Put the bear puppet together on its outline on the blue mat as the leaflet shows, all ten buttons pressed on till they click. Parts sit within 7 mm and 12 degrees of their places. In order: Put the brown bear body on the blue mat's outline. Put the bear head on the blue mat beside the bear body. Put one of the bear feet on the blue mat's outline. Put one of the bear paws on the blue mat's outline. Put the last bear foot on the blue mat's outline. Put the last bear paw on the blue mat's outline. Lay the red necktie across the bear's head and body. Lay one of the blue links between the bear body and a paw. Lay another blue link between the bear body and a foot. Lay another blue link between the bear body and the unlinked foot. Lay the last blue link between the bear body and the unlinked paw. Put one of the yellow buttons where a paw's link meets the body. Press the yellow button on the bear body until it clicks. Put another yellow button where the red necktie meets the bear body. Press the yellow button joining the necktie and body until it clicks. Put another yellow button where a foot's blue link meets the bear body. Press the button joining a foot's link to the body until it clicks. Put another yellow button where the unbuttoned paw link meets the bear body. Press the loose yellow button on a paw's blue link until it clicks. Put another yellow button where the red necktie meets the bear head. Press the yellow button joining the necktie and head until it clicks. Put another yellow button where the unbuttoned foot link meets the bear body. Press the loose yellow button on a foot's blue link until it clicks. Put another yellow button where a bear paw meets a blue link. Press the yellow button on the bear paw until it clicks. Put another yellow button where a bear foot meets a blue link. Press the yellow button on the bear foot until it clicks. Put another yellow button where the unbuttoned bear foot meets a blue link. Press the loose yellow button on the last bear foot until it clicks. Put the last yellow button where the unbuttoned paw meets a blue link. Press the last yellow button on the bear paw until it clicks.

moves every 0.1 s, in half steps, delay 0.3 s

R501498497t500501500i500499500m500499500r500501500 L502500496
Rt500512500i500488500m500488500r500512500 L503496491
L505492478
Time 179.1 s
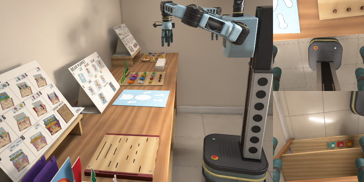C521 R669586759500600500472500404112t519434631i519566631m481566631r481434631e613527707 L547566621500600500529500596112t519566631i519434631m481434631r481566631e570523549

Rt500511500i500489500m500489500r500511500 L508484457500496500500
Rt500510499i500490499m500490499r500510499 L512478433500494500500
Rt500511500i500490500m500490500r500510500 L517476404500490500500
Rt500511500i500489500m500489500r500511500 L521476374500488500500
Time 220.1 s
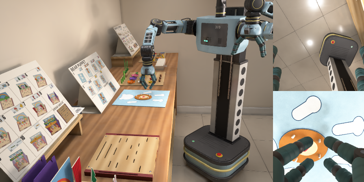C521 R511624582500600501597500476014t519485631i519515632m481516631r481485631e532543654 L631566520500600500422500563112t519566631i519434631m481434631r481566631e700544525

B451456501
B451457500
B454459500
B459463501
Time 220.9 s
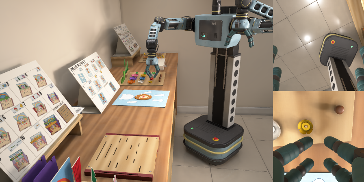C521 R521623634500600500597500476014t519485631i519515632m481516631r481485631e542543703 L641565572500600500422500562112t519566631i519434631m481434631r481566631e710544576

R501500497
hold
hold
hold
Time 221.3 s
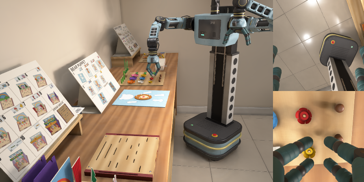C521 R523623646500600500597500476014t519485631i519515632m481516631r481485631e544544714 L643565584500600499422500562112t519566631i519434631m481434631r481566631e712544588

hold
hold
hold
hold
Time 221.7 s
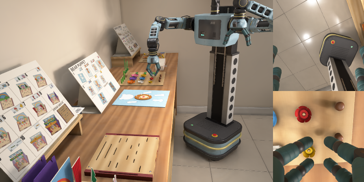C521 R523624644500600500597500477014t519485631i519515632m481516631r481485631e544543715 L643566582500600500422500562112t519566631i519434631m481434631r481566631e712544588

hold
hold
hold
R501496516
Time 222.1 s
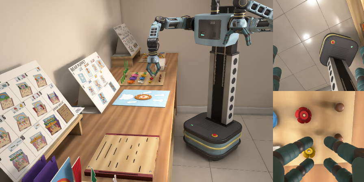C521 R523624645500600500597500476014t519485631i519515632m481516631r481485631e544543715 L643566583500600500422500562112t519566631i519434631m481434631r481566631e712544588

R501492531
R500486559500502500500
R500484588500504500500
R502482622500510500500
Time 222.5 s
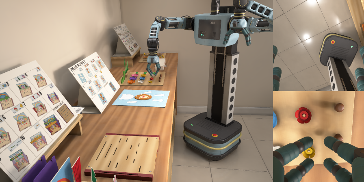C521 R523624645500600500597500477014t519485631i519515632m481516631r481485631e544543715 L643566583500600500422500562112t519566631i519434631m481434631r481566631e712544588

R503484648500514500500
R505486663501516497500e493490659
R505490670501518497500e506506668
R504492673501518497500e520528672
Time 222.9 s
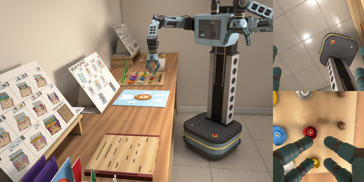C521 R523621657499600500597501475014t519485631i519515632m481516631r481485631e540539727 L643566583500600500422500562112t519566631i519434631m481434631r481566631e712544588

R504492673502518499500e537536669
R505494675503518498500e555548667
R505496675503518498500e573554658
R504496676503520498500
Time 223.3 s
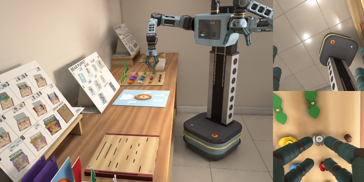C521 R523619683499600499594500465014t519485631i519515632m481516631r481485631e540538754 L643566583500600500422500562112t519566631i519434631m481434631r481566631e712544588

R503498674502520499500
R504498673502518499500
R504500673503518498500
R505502675504518500500
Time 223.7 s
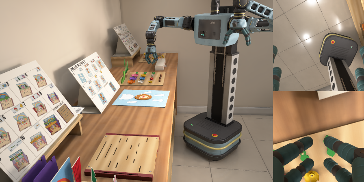C521 R523619711500600499590500456014t519485631i519515632m481516631r481485631e551547781 L643566583500600500422500562112t519566631i519434631m481434631r481566631e712544588

R505502675504520500500
R505502675504520500500e621544551
R505502675503520498500e609536537
R505504675502518499500e596532524
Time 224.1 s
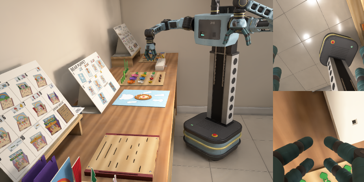C521 R523618738500600498585499447014t519485631i519515632m481516631r481485631e570556799 L643566583500600500422500562112t519566631i519434631m481434631r481566631e712544588

R505506675502518499500e585520517
R505506675503518501500e571514511
R505506675504518500500e555506508
R505508675504520500500e539500506
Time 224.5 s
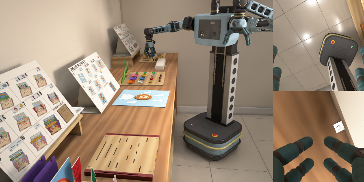C521 R523619765500600498579499439014t519485631i519515632m481516631r481485631e588563806 L643566583500600500422500562112t519566631i519434631m481434631r481566631e712544588

R505508675503520501500e524498504
R505514675503518501500e511498502
R505518670503516501500e496498500
R506526653503512501500e483500499
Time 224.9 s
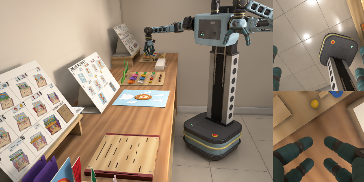C521 R523620793500600499572499431014t519485631i519515632m481516631r481485631e598565808 L643566583500600500422500562112t519566631i519434631m481434631r481566631e712544588

R505532630503508501500
R505532597
R504526569
R504518543503502501500
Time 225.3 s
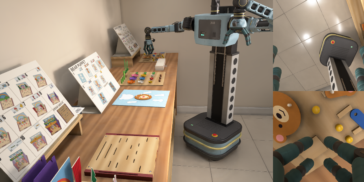C521 R523623820500600498566499425014t519485631i519515632m481516631r481485631e599564808 L643566583500600500422500562112t519566631i519434631m481434631r481566631e712544588

R503510524
R502504511
hold
hold
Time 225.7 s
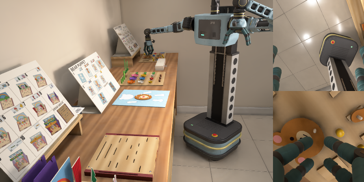C521 R524627833500600499564499424014t519485631i519515632m481516631r481485631e595564808 L643566583500600500422500562112t519566631i519434631m481434631r481566631e712544588

hold
R502508499
R502518499
R502526499
R500528500
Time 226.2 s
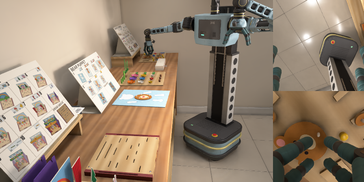C521 R524628834500600499564500423014t519485631i519515632m481516631r481485631e595564808 L643566583500600500422500562112t519566631i519434631m481434631r481566631e712544588

R501524502
R503518501
R502510499
R502504499
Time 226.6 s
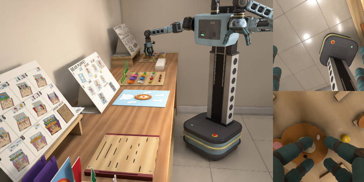C521 R524632834500600499564500423014t519485631i519515632m481516631r481485631e594565807 L643566583500600500422500562112t519566631i519434631m481434631r481566631e712544588

hold
hold
Rt500505500i500494500m500495500r500505500
hold
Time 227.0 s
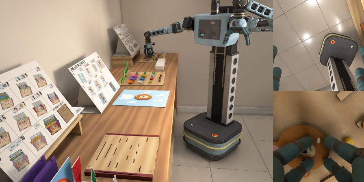C521 R524634834500600500564500423014t519485631i519515632m481516631r481485631e594565807 L643566583500600500422500562112t519566631i519434631m481434631r481566631e712544588

Rt500505500i500494500m500495500r500505500
Rt500505500i500494499m500494500r500505500
Rt500501500i500498499m500494500r500505500
Rm500494500r500505500
Rt500502499i500496499m500498499r500501499
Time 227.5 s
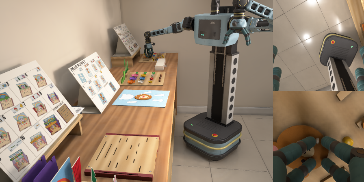C521 R524634834500600500564500423006t519489631i519511632m481511631r481489631e594565807 L643566583500600500422500562112t519566631i519434631m481434631r481566631e712544588

Rt500506498i500491497m500494497r500505497
Rt500508497i500488495m500491495r500509495
R502496499
R502490499t500507497
R503482501e503502501
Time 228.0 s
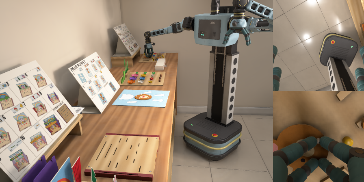C521 R524634834500600500564500423002t519491631i519509631m481506631r481493631e594565807 L643566583500600500422500562112t519566631i519434631m481434631r481566631e712544588

R501474502
R500470500
R502470499
R502478499
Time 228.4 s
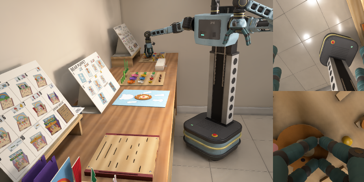C521 R524633834500600500564500423000t519492631i519508631m481505630r481494630e594565807 L643566583500600500422500562112t519566631i519434631m481434631r481566631e712544588

hold
hold
hold
hold
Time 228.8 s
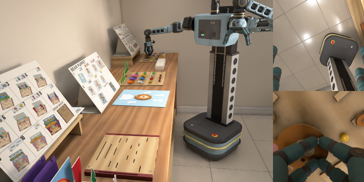C521 R524629834500600500564500423000t519492631i519508631m481505630r481494630e595565808 L643566583500600500422500562112t519566631i519434631m481434631r481566631e712544588

B502502500
B507506500
B515513500
B523521499
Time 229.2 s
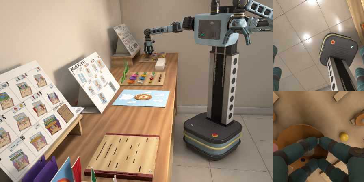C521 R524628834500600499564500423000t519492631i519508631m481505630r481494630e595564808 L643566583500600500422500562112t519566631i519434631m481434631r481566631e712544588

B530528499
B536533499
B542537499
R499500498502500499500 B546541499
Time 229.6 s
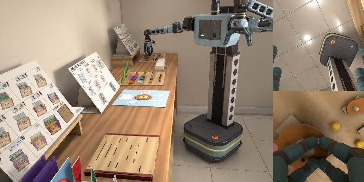C521 R523629825500600499564499423000t519492631i519508631m481505630r481494630e594564800 L641565574500600499422500562112t519566631i519434631m481434631r481566631e710544580

B549544499
B551546498
R502496499 B551546498
B550546499
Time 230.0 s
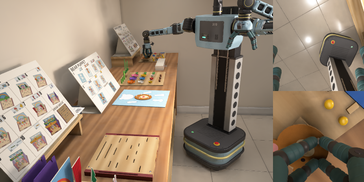C521 R518628801500600500564500423000t519492631i519508631m481505630r481494630e590564778 L636565550500600500422500562112t519566631i519434631m481434631r481566631e706544557

B548544499
B545540499
B540536499
B534531499
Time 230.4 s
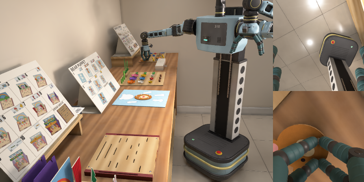C521 R513628773500600500563500423000t519492631i519508631m481505630r481494630e585564749 L630566520500600500422500563112t519566631i519434631m481434631r481566631e700544528

B527525499
B520518499
B513511500
hold
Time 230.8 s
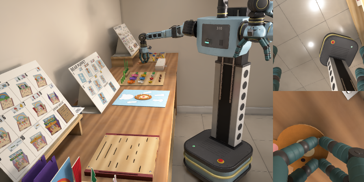C521 R510628751500600500563500422000t519492631i519508631m481505630r481494630e581564726 L626566499500600500422500563112t519566631i519434631m481434631r481566631e695544505

hold
hold
hold
hold
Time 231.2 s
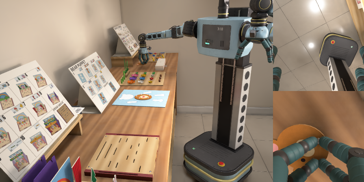C521 R509628745500600500563500422000t519492631i519508631m481505630r481494630e579564718 L625566493500600500422500563112t519566631i519434631m481434631r481566631e694544497

hold
hold
hold
R502498499
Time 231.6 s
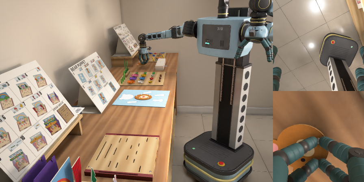C521 R509628746500600500563500422000t519492631i519508631m481505630r481494630e579564719 L625566494500600500422500563112t519566631i519434631m481434631r481566631e693544498

R500496488
R496490472
R492486443
R487482418
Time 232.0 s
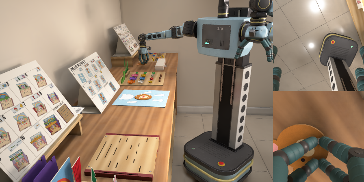C521 R509628746500600500563500422000t519492631i519508631m481505630r481494630e579564719 L625566494500600500422500563112t519566631i519434631m481434631r481566631e693544498

R480482384e507502500
R476482359e499506498
R474484341e486504497
R472488335e471500495
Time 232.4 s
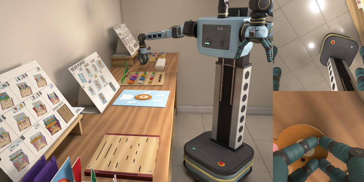C521 R507626737500600501563500422000t519492631i519508631m481505630r481494630e581564719 L625566494500600500422500563112t519566631i519434631m481434631r481566631e693544498

R473490332e455494493
R473492332e443494489
R472492330e431488485
R472492330e420480480
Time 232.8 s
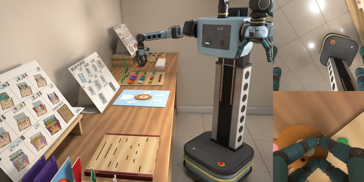C521 R503624712500600501563501422000t519492631i519508631m481505630r481494630e579564719 L625566493500600500422500563112t519566631i519434631m481434631r481566631e693544497

R472494330e408474471
R473496332
R473496332
R473496332
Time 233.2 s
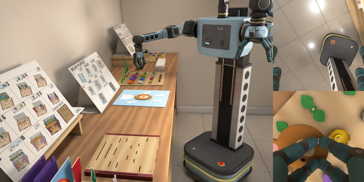C521 R498623685500600501563501422000t519492631i519508631m481505630r481494630e569562717 L625566493500600500422500563112t519566631i519434631m481434631r481566631e693544498

R473496332
R475498331
R473498329
R473498329
